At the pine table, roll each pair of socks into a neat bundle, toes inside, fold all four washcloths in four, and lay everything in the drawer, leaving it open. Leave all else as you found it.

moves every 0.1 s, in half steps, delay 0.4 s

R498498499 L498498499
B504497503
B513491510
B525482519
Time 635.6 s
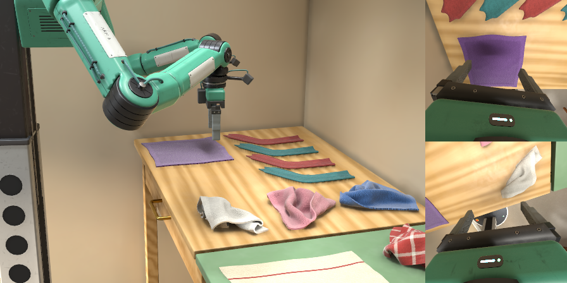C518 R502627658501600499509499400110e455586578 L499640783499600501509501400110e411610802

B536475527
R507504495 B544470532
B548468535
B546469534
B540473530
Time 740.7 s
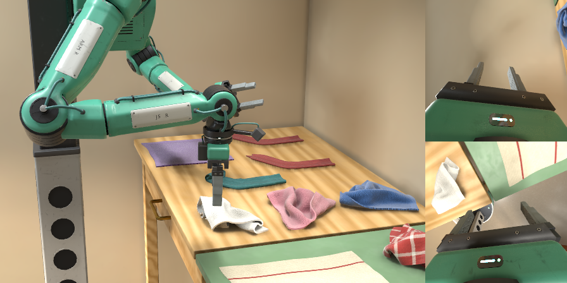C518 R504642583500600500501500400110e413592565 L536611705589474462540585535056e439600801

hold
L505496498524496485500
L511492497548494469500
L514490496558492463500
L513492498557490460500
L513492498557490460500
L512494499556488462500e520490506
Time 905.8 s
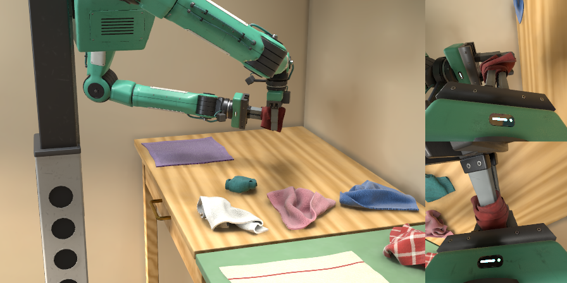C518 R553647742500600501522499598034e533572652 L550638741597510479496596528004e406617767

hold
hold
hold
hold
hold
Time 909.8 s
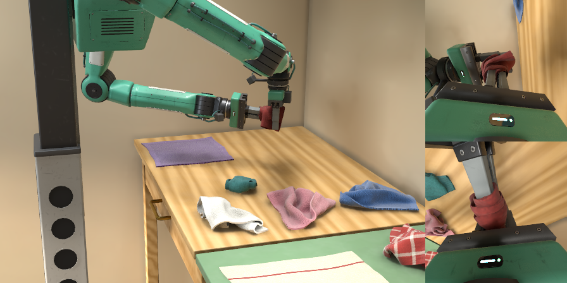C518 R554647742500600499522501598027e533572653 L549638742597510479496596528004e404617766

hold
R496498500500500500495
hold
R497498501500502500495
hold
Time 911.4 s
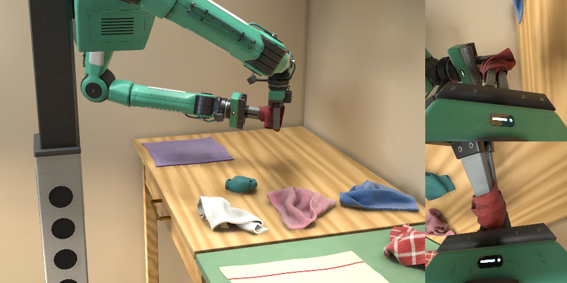C518 R554647742500600499522501597016e533572653 L549638742597510479496596528004e404616766

L498496495498500499500
R496498500503500499494 L498496495
L498496495
R496500498500500500500 L495496497
L492496498
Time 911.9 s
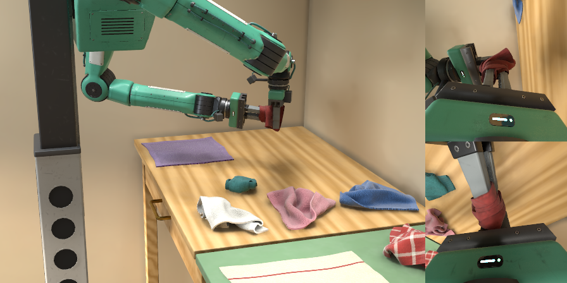C518 R554646742500600499522501597013e533572654 L548638742597510478496596528011e404616767

L488496498
R498498499 L485494499
L482494500
L478494499
L474496502
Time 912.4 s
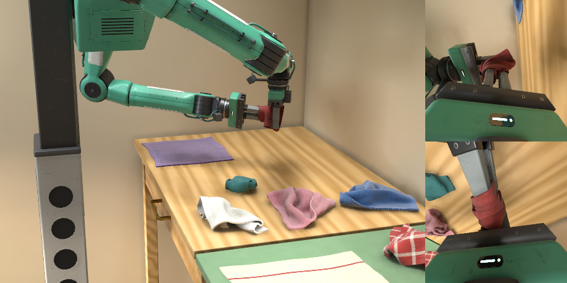C518 R553646742500600499522501598013e533572654 L548638742597510478496596528011e403616766

L473496504
L475494505
L473494504
L470496505
L468496505
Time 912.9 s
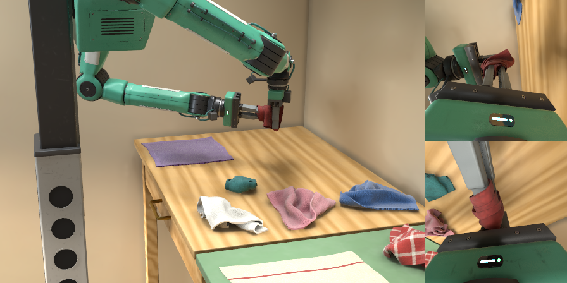C518 R553646742500600499522501598012e533572654 L542637743597510478496596527012e397615766

L468494505
L470494505
L473494504
L478496504
L487498500
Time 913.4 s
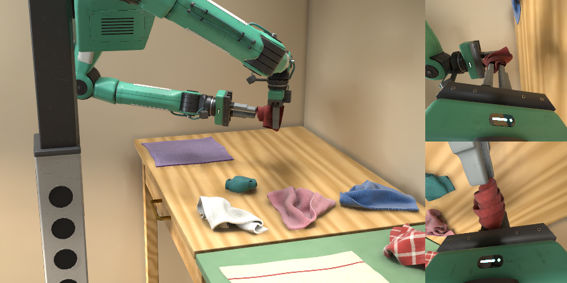C518 R553646742500600499522501597012e533572654 L535636745597510478496596527012e389613764

hold
hold
hold
L498498499
hold
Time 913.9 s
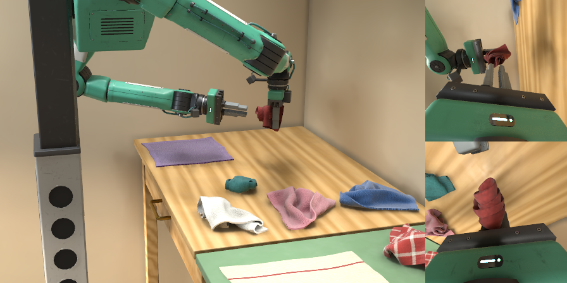C518 R553646742500600499522501597012e533572654 L529636746597510478496596527012e385612763

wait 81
R507504524510500498500 L479494500
R515512553519500494500 L460490506
R516516560522500493500 L452490509
R513516557523500494500 L454488510
R512520550525500495500 L457488509
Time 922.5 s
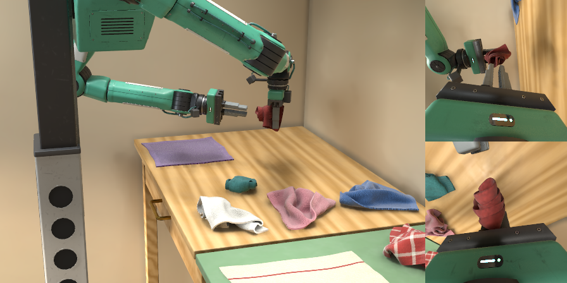C518 R554647744500600502522498597012e532572655 L528635746597510478496596527012e383611763

R511522542524500493500 L458488507
R513524536524500493500 L456488506
R508526532524500493500 L456488506
R507526526523500494500 L460490506
R503528520523500494500 L470492505
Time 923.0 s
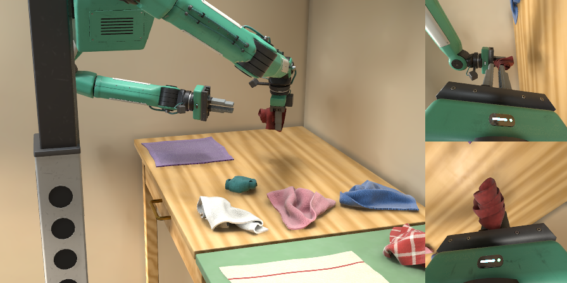C518 R558652758504598520522480595012e528574661 L517633749597510478496596527012e374607761

R502530513525500495500 L483494502
R502532505526500493500
R501534498524500493500
R497538496526500493500
R496542491528500494500
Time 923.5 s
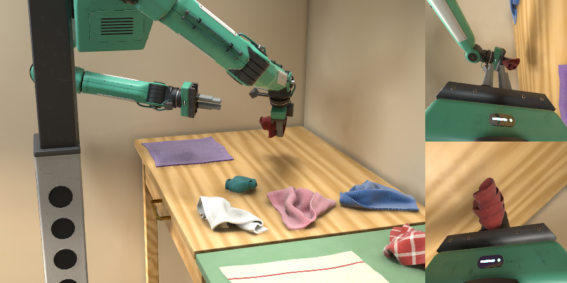C518 R560660766509590542520457588012e522581660 L507631751597510478496596527012e364602757

R494544486526500493500
R491538482526500493500
R492530477528500494500e481530467
R492524468528500494500
R489516465526500493500
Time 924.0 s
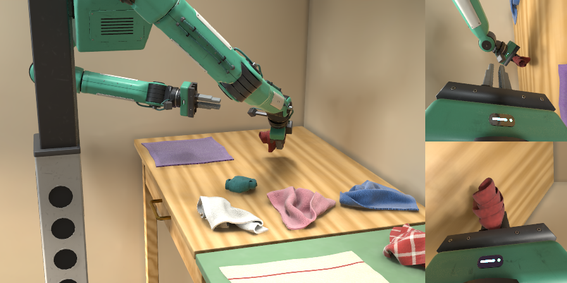C518 R560671765514577562517437575012e516591654 L507631751597510478496596527012e364602757

R493506476
R494504486
hold
hold
hold
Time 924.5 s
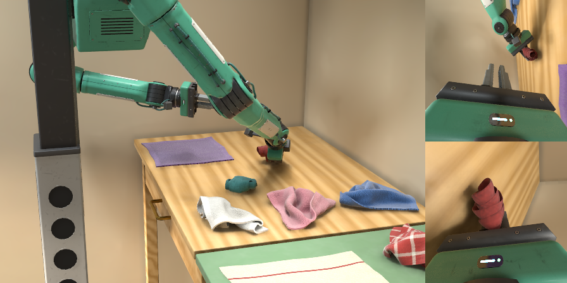C518 R559677759518561577514421560012e511599644 L507630751597510478496596527012e364602757

hold
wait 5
R497500494
R497496494497498501509
hold
R497496496499500502510
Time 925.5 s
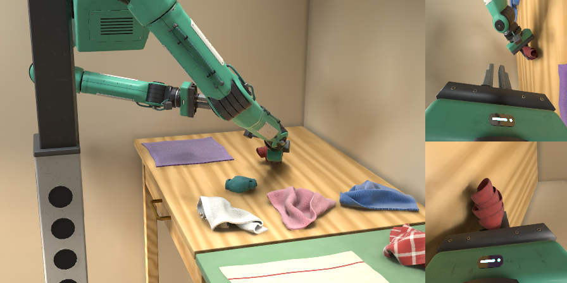C518 R559677759518561577514421560012e511599643 L507631751597510478496596527012e364602757

R498496499499500502507
R497502496499500502509
R498498499
R499494502498500499520
R498496499497500501500
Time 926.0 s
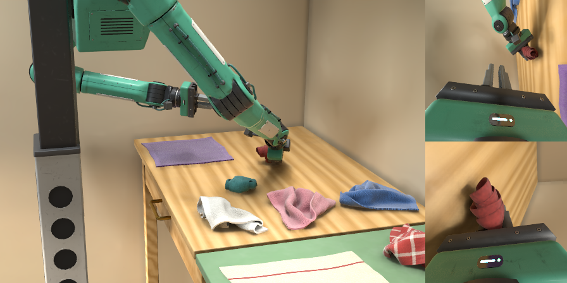C518 R559676759517562577514421560022e512598643 L508630751597510478496596527012e364602757

R499498497497500501512
R499492502
R500496500
R500494500
R498494499499500502500
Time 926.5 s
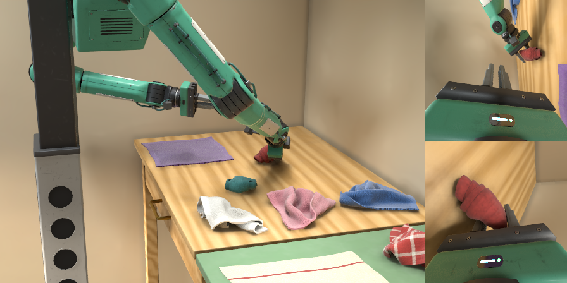C518 R559674760517561577513421560039e513598643 L507631751597510478496596527012e364602757

R497496501
hold
hold
hold
hold
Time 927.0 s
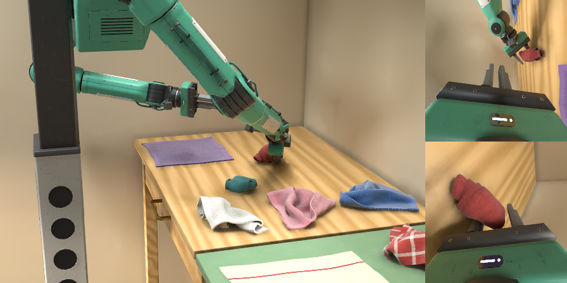C518 R559673761517562577514422561050e513597644 L508631751597510478496596527012e364602757

R496496498
hold
hold
hold
R503496499
R508496498
